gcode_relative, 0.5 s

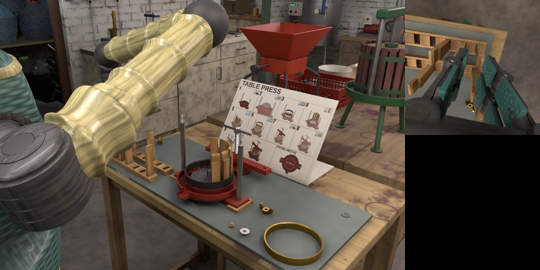R 670 254 182, 0 -1 -100, 34 94 -1, 23. Base. Camera -211 -692 652, 77 50 -39, 55 -84 0

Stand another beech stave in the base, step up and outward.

G91 G1 X-7.3 Y17.4 Z-37.0 A0.0 B-0.1 C7.1 S23.1
